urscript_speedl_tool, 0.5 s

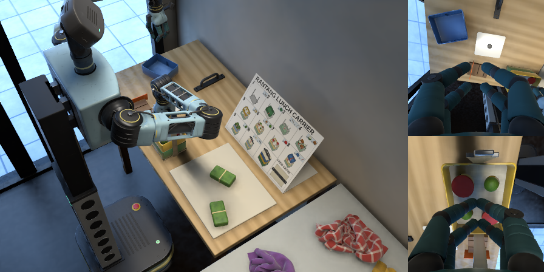R -160 1367 1170, 0 100 0, -84 0 -55, 0, tips 19 -5 131, 19 8 131, -19 10 130, -19 -4 130. L -195 1166 1493, 0 100 0, 68 0 -74, 15, tips 19 15 131, 19 -15 131, -19 -15 131, -19 15 131. Base. Camera 2312, 0 78 63, 100 0 0

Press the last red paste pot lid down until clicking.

speedl(in_tool([0.016, -0.026, 0.042, 0.00, 0.00, 0.00]), a=5) # right
rq_move(254) # right
set_thumb([0.000, 0.000, 0.000]) # right
set_index([0.000, 0.004, 0.000]) # right
set_middle([0.000, 0.000, 0.000]) # right
set_ring([0.000, 0.000, 0.000]) # right
speedl(in_tool([0.000, 0.000, 0.000, 0.00, 0.00, 0.00]), a=5) # left
rq_move(221) # left
set_thumb([0.000, 0.000, 0.000]) # left
set_index([0.000, 0.000, 0.000]) # left
set_middle([0.000, 0.000, 0.000]) # left
set_ring([0.000, 0.000, 0.000]) # left
set_base([0.000, 0.000, 0.000])
